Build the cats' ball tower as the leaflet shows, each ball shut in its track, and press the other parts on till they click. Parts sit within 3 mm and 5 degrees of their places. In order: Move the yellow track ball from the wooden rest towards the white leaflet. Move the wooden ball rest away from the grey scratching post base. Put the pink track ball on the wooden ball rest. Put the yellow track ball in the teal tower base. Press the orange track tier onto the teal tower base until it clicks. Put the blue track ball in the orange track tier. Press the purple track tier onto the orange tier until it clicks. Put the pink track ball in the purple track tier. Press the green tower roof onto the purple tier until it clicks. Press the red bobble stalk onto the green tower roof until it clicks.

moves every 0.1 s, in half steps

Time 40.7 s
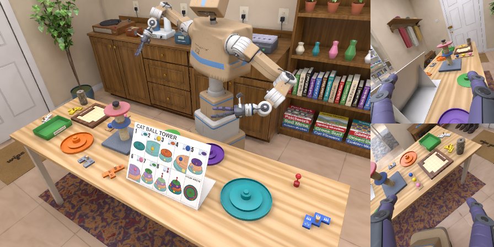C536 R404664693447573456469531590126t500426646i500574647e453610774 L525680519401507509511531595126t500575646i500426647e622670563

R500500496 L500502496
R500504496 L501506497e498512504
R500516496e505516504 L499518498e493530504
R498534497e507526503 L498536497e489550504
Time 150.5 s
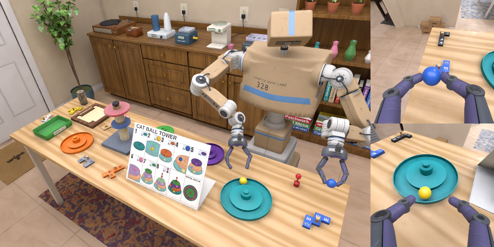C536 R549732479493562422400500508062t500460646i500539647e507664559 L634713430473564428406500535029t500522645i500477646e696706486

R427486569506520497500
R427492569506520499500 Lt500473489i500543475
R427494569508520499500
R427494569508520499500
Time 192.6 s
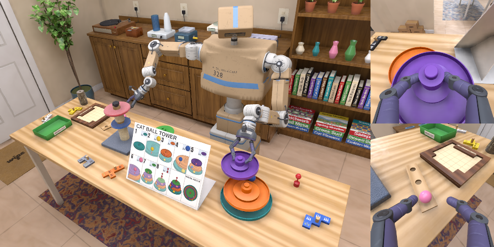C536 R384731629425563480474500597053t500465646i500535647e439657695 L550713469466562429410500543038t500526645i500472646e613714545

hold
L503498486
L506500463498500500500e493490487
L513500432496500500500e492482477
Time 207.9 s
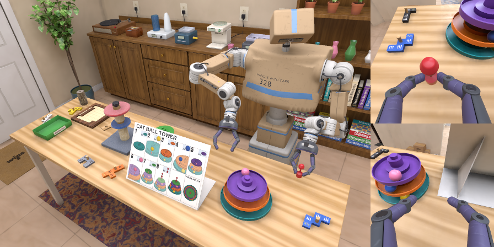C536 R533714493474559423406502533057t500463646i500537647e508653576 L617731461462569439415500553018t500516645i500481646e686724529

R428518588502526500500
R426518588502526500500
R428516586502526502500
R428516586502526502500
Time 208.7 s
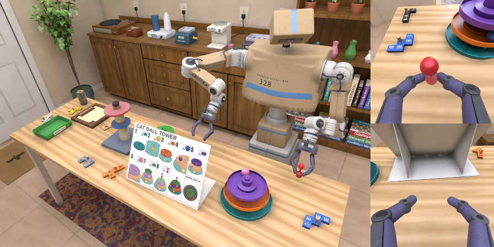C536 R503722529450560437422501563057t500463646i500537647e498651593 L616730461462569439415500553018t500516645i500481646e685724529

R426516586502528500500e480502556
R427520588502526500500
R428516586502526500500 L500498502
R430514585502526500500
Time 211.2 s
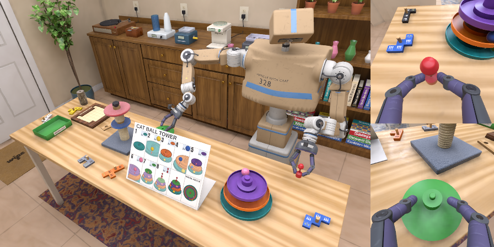C536 R451742579430562465456500590053t500465646i500535647e497659649 L616731461462569439415500553018t500516645i500481646e685724528

R489520495t500505500i500495500
R496510496t500505500i500495500
Rt500505500i500495500
R502496500t500505500i500495500
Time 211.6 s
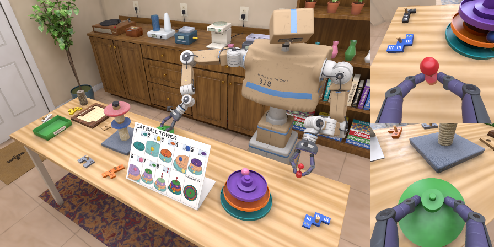C536 R449745578430562465456501590041t500471646i500529647e496660646 L616731461462569439415500553018t500516645i500481646e685724528

Rt500505500i500495500
Rt500505500i500495500
Rt500505499i500492498
R504496500t500516494i500475491
Rt500527488i500461481
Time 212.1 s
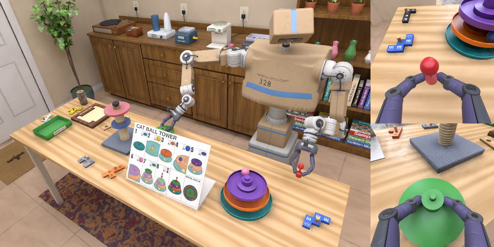C536 R449745578430562465456501590035t500475646i500526647e496660646 L616731461462569439415500553018t500516645i500481646e685724528

R504496500t500529486i500458478
Rt500529487i500457478
hold
Ri500456477
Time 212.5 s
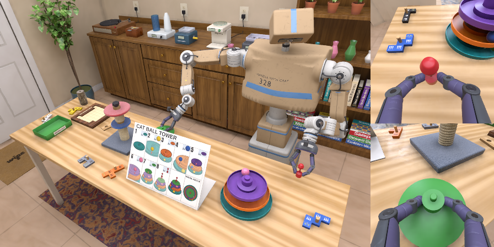C536 R450745578430562465456501590033t500477645i500526646e496660646 L616731461462569439415500553018t500516645i500481646e685724528

R502484500
R502464500
R506442497
R513424489
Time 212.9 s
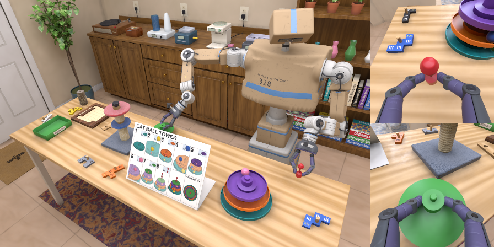C536 R450737577430562465456501590033t500477645i500526646e497659650 L616731461462569439415500553018t500516645i500481646e685724528

R527420471500494500500
R545428447500484500500
R559440430500478500500
R566450421500476500500
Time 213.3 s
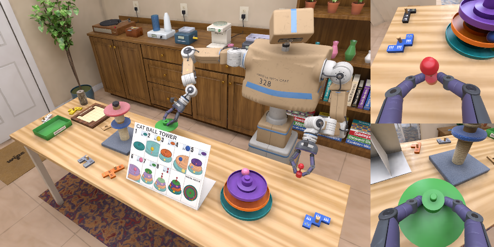C536 R459723566434561457446501584033t500477645i500526646e497656650 L616731461462569439415500553018t500516645i500481646e686724528

R570456419500478502500
R568458419500478502500
R568458419502478500500
R571458422502478498500
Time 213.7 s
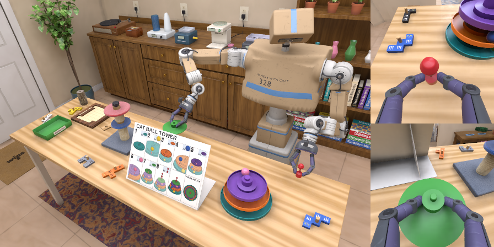C536 R474715548442561447433500574033t500477645i500526646e493653637 L616731461462569439415500553018t500516645i500481646e686724528

R573460422500478500500e491468412
R573462424500478500500
R577462424500478500500
R579464426500480500500
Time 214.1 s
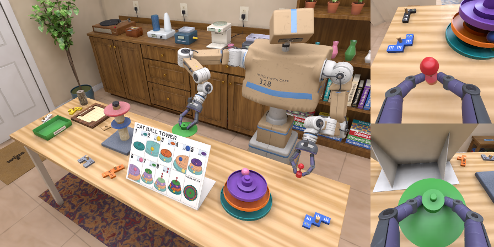C536 R489708532451561438422500562033t500477645i500526646e492647619 L616731461462569439415500553018t500516645i500481646e686724528

R581466427500480500500
R581468427500480500500
R583468431500480500500
R585470431500480500500e533468414
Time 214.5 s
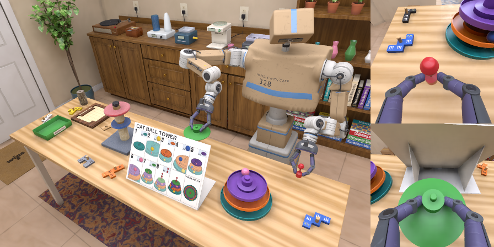C536 R506702517460561432414500551033t500477645i500526646e496642601 L616731461462569439415500553018t500516645i500481646e686724528

R590470433500480500500
R590472433500480500500
R587474431500480500500
R583480429500480500500
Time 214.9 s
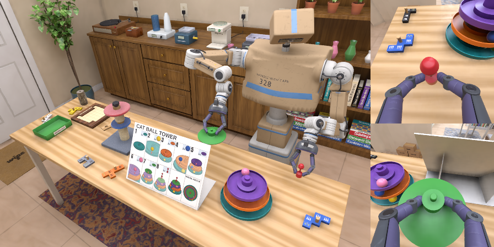C536 R524697501470561427408500538033t500477645i500526646e504636586 L616731461462569439415500553018t500516645i500481646e685724528

R577486424500480500500
R570492418498478500500
R563502411498478500500
R553510408498476500500
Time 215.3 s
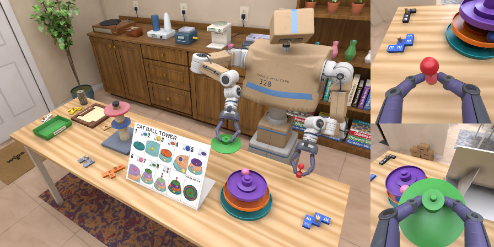C536 R538697483481562424403499524033t500477645i500526646e512638574 L616731461462569439415500553018t500516645i500481646e685724528

R543520405498476500500
R530528404498476500500
R520530416498478500500
R509524435496484500500
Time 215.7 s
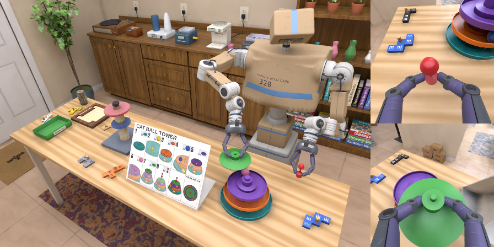C536 R544703466492562422400499510033t500477645i500526646e520645565 L616731461462569439415500553018t500516645i500481646e685724528

R502514464496490500500
hold
R496498500
hold
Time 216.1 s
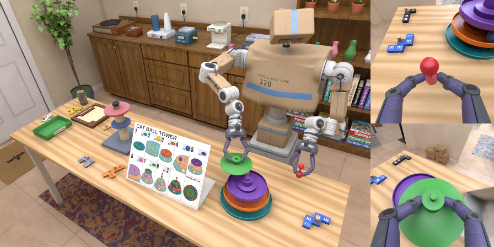C536 R545705461495561421400499505033t500477645i500526646e522647564 L616731461462569439415500553018t500516645i500481646e685724528

hold
R509500487
R519500470
R533502448
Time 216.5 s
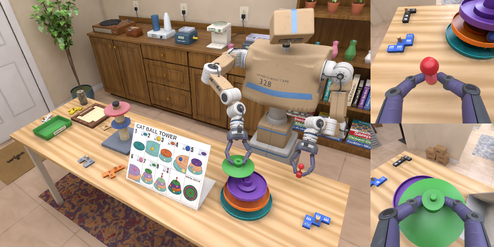C536 R546705457495561421400499505033t500477645i500526646e525648561 L616731461462569439415500553018t500516645i500481646e685724528

R542502435500500500500
R540504442
R526504461
R514508480
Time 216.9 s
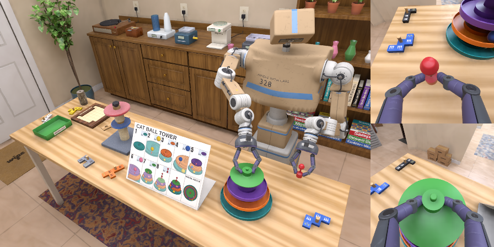C536 R554707445495562421400499505033t500477645i500526646e542652553 L617731461462569439415500553018t500516645i500481646e685724528

R505510493
R500512502
R500516504
R499516506
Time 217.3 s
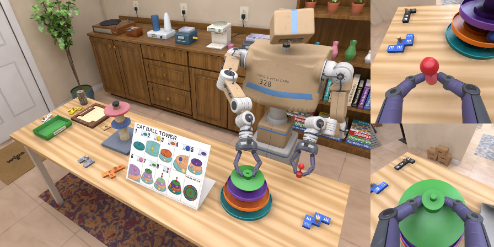C536 R554711444495561421400499505033t500477645i500526646e544654552 L616731461462569439415500553018t500516645i500481646e685724528

R501516506
R499516506
R501520508
R501528510
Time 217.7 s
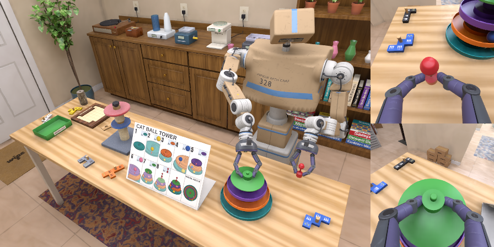C536 R554712444495560420400499506033t500477645i500526646e544656553 L617730461462569439415500553018t500516645i500481646e685724528

R501534510i500457478
R499534510
Lt500474487i500541475
R501518506
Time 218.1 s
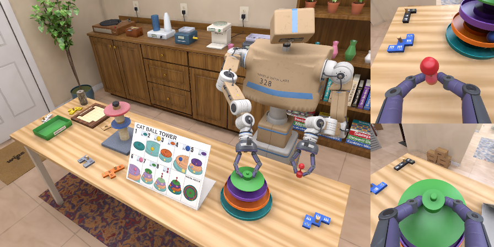C536 R554712444495559419400499506033t500477645i500526646e543657553 L617730461462569439415500553018t500516645i500481646e685724528

R500504504
R500494502
R500488502
R500486502
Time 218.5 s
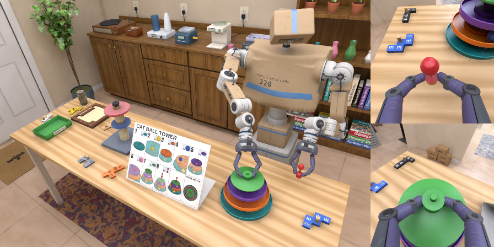C536 R554712444495561421400499505033t500477645i500526646e544655552 L616731461462569439415500553018t500516645i500481646e685724528

hold
hold
hold
hold
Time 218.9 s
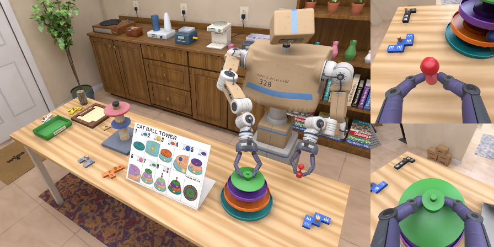C536 R554711444495561421400499505033t500477645i500526646e545655552 L616731461462569439415500553018t500516645i500481646e685724529

hold
hold
hold
hold
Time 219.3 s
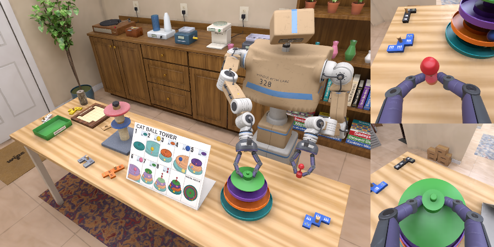C536 R554711444495561421400499505033t500477645i500526646e545655552 L616731461462569439415500553018t500516645i500481646e685724529

hold
hold
hold
R499494506
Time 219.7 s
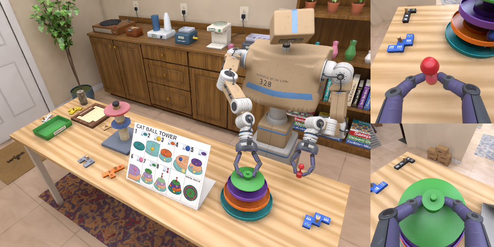C536 R554711444495561421400499505033t500477645i500526646e545655552 L616731461462569439415500553018t500516645i500481646e685724529

R499498506
R499500506t500522491i500466485
R501498506t500508498i500487497
Rt500499500i500501500
